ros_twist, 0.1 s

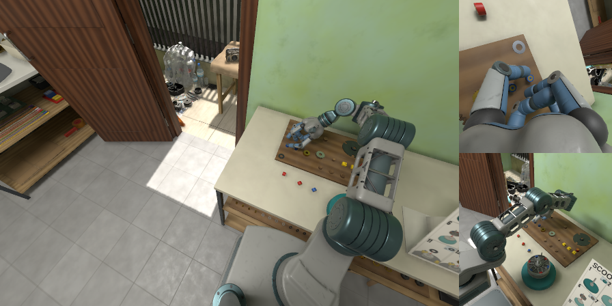R 622 139 857, -26 56 -79, 90 43 0, 34, tips 0 -27 157, -15 0 130, 0 26 157, 23 0 97. Base. Camera 5 193 1543, 51 23 -83, 41 -91 0

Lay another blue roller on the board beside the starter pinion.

twist: {linear: {x: 0.001, y: 0.000, z: -0.026}, angular: {x: 0.00, y: 0.00, z: 0.00}}
gripper: {position: 0.034}
thumb: {thumb_x: 0.000, thumb_y: 0.000, thumb_z: 0.000}
index: {index_x: 0.000, index_y: 0.000, index_z: 0.000}
middle: {middle_x: 0.000, middle_y: 0.000, middle_z: 0.000}
ring: {ring_x: 0.000, ring_y: 0.000, ring_z: 0.000}
cmd_vel: {linear: {x: 0.000, y: 0.000}, angular: {z: 0.00}}
